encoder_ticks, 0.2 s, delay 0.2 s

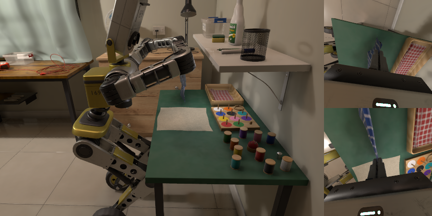R joints 109 -4 -87 88 100 -93 6, 361 108 839, 15 0 -99, 99 -6 15, 2. L joints 130 71 -111 120 -77 92 -46, 376 297 838, 16 -1 -99, 99 -6 16, 2. Torso joints 174. Base. Camera 246 -1012 1212, -1 91 -42, 100 0 -3
3293,1998,1063,3053,3191,989,2121,2,3528,2860,786,3419,1172,3098,1529,2,174,0,0,2048

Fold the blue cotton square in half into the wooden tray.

3369,1996,1046,3094,3096,988,2158,0,3578,2898,800,3472,1082,3024,1552,0,174,0,0,2048
